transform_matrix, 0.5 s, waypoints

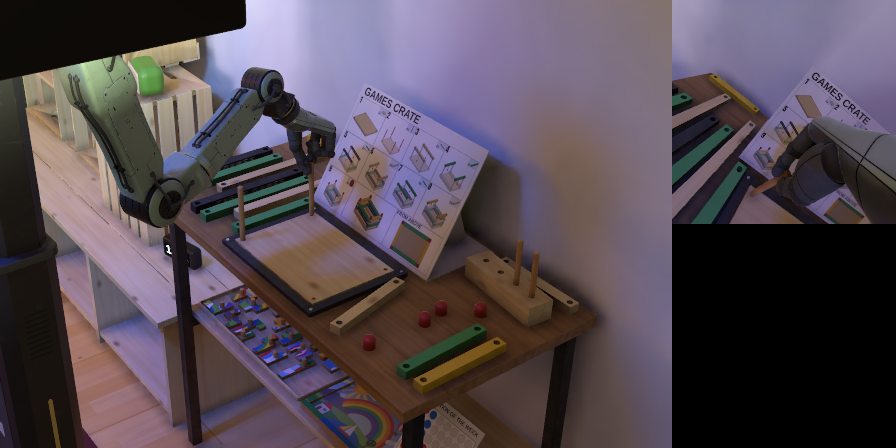R 628 122 143, 0 -3 -100, 100 -2 0, 0, tips 13 45 148, 29 62 151, 8 53 84, -13 50 74. Base. Camera -605 -1615 1289, 51 68 -52, 80 -60 0
matrix: 0.018 1.000 0.004 0.628 0.999 -0.017 -0.029 0.122 -0.028 0.004 -1.000 0.143; gripper: 0.000; thumb: 0.013 0.045 0.148; index: 0.029 0.062 0.151; middle: 0.008 0.053 0.084; ring: -0.013 0.050 0.074
base: 0.000 0.000 0.000

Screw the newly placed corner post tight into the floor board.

matrix: 0.018 1.000 0.004 0.629 0.999 -0.018 -0.029 0.122 -0.029 0.004 -1.000 0.143; thumb: 0.022 0.051 0.146; index: 0.024 0.058 0.148; middle: 0.008 0.053 0.083; ring: -0.013 0.050 0.075
base: 0.000 0.000 0.001
